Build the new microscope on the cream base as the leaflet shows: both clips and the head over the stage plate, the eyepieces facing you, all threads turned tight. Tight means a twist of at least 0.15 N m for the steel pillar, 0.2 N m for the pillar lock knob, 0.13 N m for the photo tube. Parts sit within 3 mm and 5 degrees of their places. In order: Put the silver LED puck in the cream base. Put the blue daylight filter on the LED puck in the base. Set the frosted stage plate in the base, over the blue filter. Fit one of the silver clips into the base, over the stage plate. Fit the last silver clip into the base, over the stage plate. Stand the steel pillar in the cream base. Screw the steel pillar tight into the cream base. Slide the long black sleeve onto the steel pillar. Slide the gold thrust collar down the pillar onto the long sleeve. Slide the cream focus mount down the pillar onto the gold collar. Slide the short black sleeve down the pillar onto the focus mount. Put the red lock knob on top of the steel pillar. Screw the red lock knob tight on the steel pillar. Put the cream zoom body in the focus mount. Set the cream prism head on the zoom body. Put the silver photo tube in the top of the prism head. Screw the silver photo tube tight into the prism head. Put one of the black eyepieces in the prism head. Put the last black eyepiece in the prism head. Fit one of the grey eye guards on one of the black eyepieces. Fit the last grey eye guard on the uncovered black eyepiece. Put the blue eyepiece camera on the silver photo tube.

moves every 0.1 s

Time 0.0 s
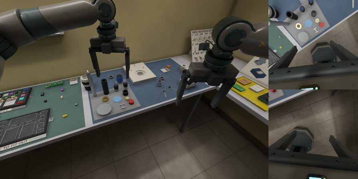C542 R562592328500600500600500494128e640538299 L475583363500600500600500494128e400529327

R500499499 L500499499
B501498501
B504494504
B509488507
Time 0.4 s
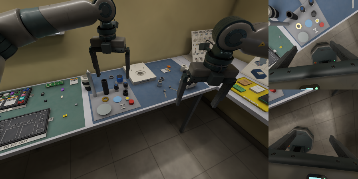C542 R563592328500600500600500494128e641538298 L476583363500600500600500494128e400529327

B514481511
B519475514
B523469518
L501499499 B527464521
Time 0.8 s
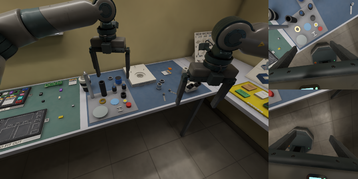C542 R563592329500600500600500494128e639538297 L476583363500600500600500494128e399529327

B531459524
B535455526
B537452529
B540449531
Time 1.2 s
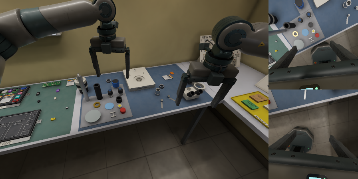C542 R562592329500600500600500494128e639538295 L475583363500600500600500494128e398529326

B542446532
B544443533
B544442535
B545442535
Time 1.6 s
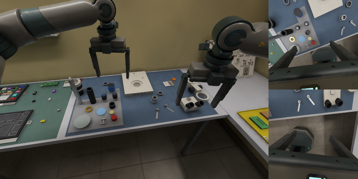C542 R562592328500600500600500494128e638538295 L475583363500600500600500494128e398529326

B545442535
B545443534
B543444533
B541446532
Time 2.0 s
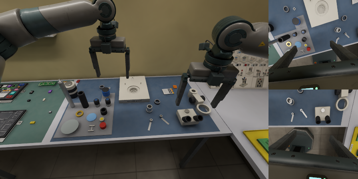C542 R562592328500600500600500494128e638538295 L475583363500600500600500494128e398529326

B539449531
B537452529
B534456526
R498499499 B530460523
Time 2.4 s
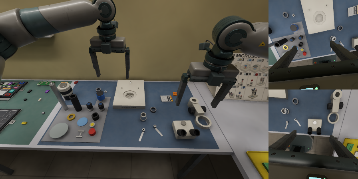C542 R562592328500600500600500494128e639538296 L475583363500600500600500494128e398529326

B526465520
B522470517
B518476514
B513482511
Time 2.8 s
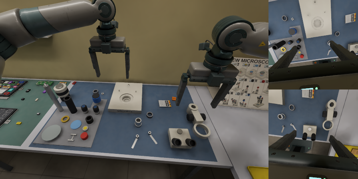C542 R562592328500600500600500494128e639538297 L475583363500600500600500494128e398529326

B509489507
B504495503
hold
hold
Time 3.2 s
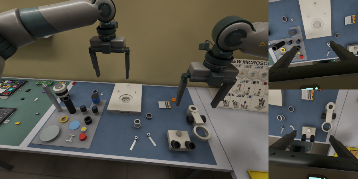C542 R562592328500600500600500494128e640538299 L475583363500600500600500494128e400529327

hold
hold
hold
hold
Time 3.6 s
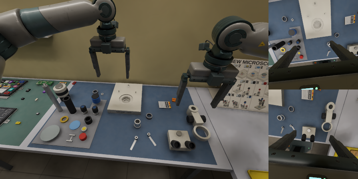C542 R562592328500600500600500494128e640538299 L475583363500600500600500494128e400529327

hold
L496491496500499500500
L491486492500498500500
L480497484500495500500
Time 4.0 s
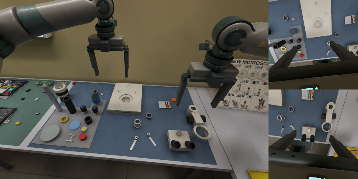C542 R562592328500600500600500494128e640538299 L474580362500600500600500495128e399528326

L469518475500492500500
L460539468500488500500
L456551465500486500460
L456558464500484500460
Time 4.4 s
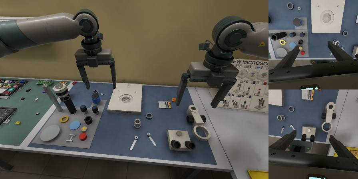C542 R562592328500600500600500494128e641538299 L461594351500600500600500510095e385534320

L457560464500483500460e453532472
L458561465500482500460e456531470
L459562466499482500460e458531468
L460563467499483500488
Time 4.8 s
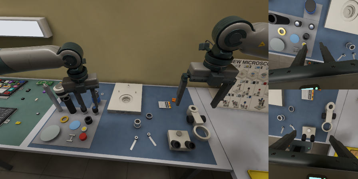C542 R562592328500600500600500494128e641538299 L446616339500600500595500531048e369545309

L462563468500485500500
L469556473500488500500
L476546479500491500500
L486528487
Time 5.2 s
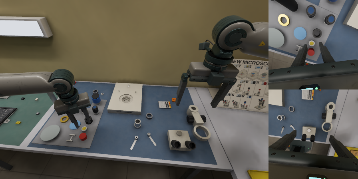C542 R562592328500600500600500494128e641538299 L436635330500600500590500544046e359556298

L494513494
hold
hold
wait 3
L500498499
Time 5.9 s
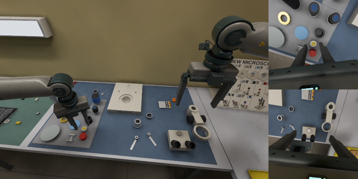C542 R562592328500600500600500494128e641538299 L435637329500600500589500545046e358558296

hold
hold
hold
L501506499
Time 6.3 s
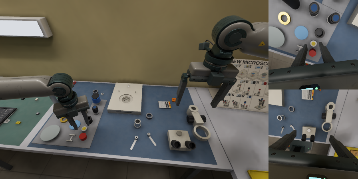C542 R562592328500600500600500494128e641538299 L435637329500600500589500545046e358558296

L501514500
L501520500
L501519500
L500513499
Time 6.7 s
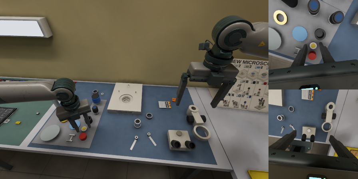C542 R562592328500600500600500494128e641538299 L435643329500600500589500545046e358561297

hold
hold
L501499499
L501499499500500499460
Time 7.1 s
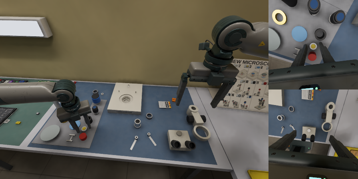C542 R562592328500600500600500494128e641538299 L435644329500600500589500545045e358561297

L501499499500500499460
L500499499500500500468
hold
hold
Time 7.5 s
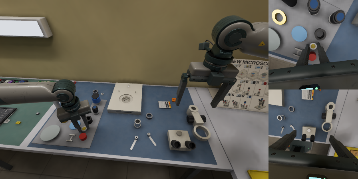C542 R562592328500600500600500494128e641538299 L435644329500600500589500545028e358561297

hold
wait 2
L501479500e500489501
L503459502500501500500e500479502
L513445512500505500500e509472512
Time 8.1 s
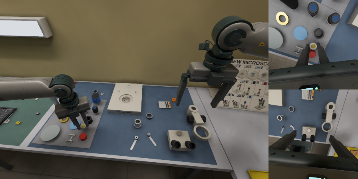C542 R562592328500600500600500494128e641538299 L436636330500600500590500544028e358559297

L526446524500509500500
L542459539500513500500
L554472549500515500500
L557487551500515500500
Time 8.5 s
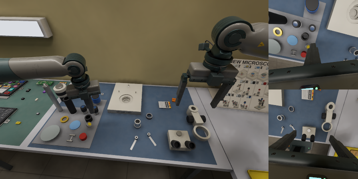C542 R562592329500600500600500494128e641538299 L450623344500600500595500530000e369551309

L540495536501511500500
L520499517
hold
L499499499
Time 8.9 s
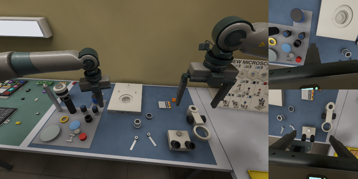C542 R562592328500600500600500494128e641538299 L457622351500600500597500523000e379550318

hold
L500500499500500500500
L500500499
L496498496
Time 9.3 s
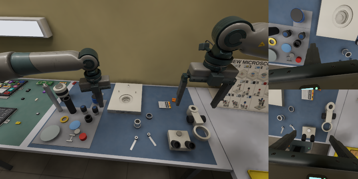C542 R562592328500600500600500494128e641538299 L457622351500600500597500523000e379550318

L485497488500502500500
L471498477500504500539
L456506465500507500500
L446516456500509500500
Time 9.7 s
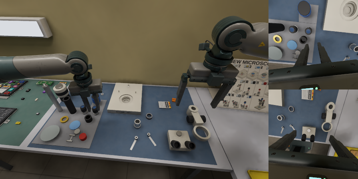C542 R562592328500600500600500494128e641538299 L447623343500600500598500517039e371551311

L442526453500511500500
L446532456500510500500
L458535466499508501500
L473532477499506501500
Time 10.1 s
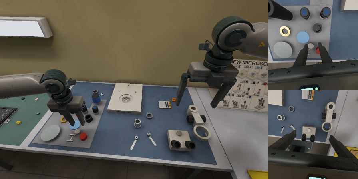C542 R563592329500600500600500494128e641538299 L430635329500600500600500506039e355557292

L487520488e492506488
Le497500496
hold
hold
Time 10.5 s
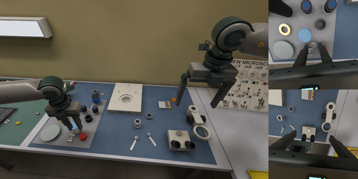C542 R562592328500600500600500494128e641538299 L428638326500600500600500504039e352559288

hold
L500506500
L500513500
L501517499
L501516499
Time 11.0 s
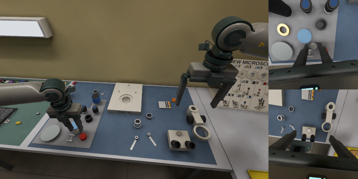C542 R562592328500600500600500494128e641538299 L428642327500600500600500504039e353560289

L501511499
hold
hold
hold
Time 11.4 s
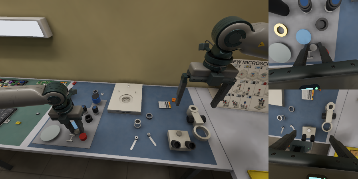C542 R562592328500600500600500494128e641538299 L428645326500600500600500504039e353561289

L500499499500499500461
hold
hold
hold
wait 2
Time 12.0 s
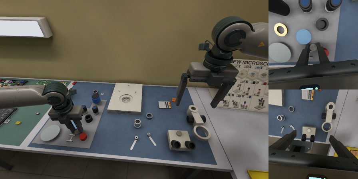C542 R562592328500600500600500494128e641538299 L428645326500600500600500505028e353561289

R492496505491509502500 L501480500500501499500
R483493511482519504500 L505462501501501497500
R474493518472529508500 L521446508501501488500
R468495520466535512500 L540444514500501479500
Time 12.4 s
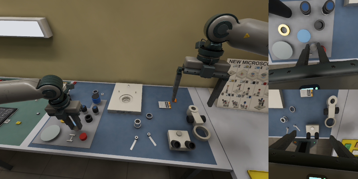C542 R558590332495598482597501475128e635539305 L430635328505600501600495504028e352558288

R465497521465538517500e484514517 L559445522499502469500e500489500
R465497522466539521460e492529511 L572449526499503463500
R465496524469540526460 L579453528500503458500
R465496525472540530460 L582455529500503455500
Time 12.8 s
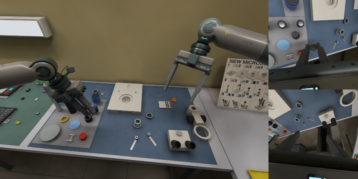C542 R545589339459578454575500434089e631547309 L452617336543590499590457501028e353556289

R465494528476541533460 L582456530499502453500
R465494531480541536466 L581457531499502453500e518535522
R465493534485541539500 L579458532499502453500e525544527
R465493536490540540500 L578460533498502455500
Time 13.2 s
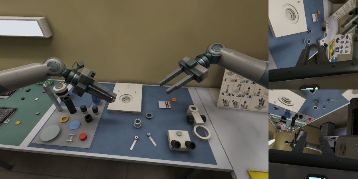C542 R532588350414540469534500406045e639567302 L480602348584554496554416498028e358566295

R467494535494536536500 L576463533498501458500
R471495531498531531500 L573465531497501463500
R480496520500521520500 L562471527498500470500e556567528
L549478520498500478500e552559520
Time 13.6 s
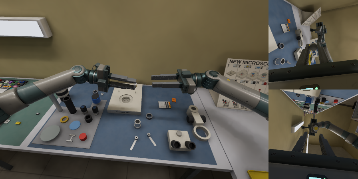C542 R521587361400503503497499400045e642587293 L505589359599512493512401499028e374588308

L530487512499499487500e535541510
hold
hold
L500500499
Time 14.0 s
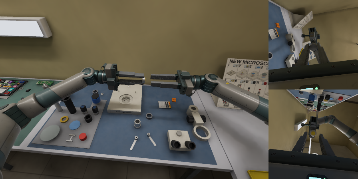C542 R520586361400500506494500400045e642588292 L512586363600500494500400500028e382598310

hold
hold
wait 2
R499498498 L500500498
hold
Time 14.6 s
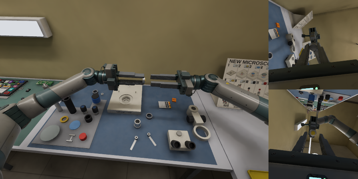C542 R520586361400500506494500400045e642588292 L512586363600500494500400500028e382598310

hold
R500499498
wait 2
R492500500
R484500501
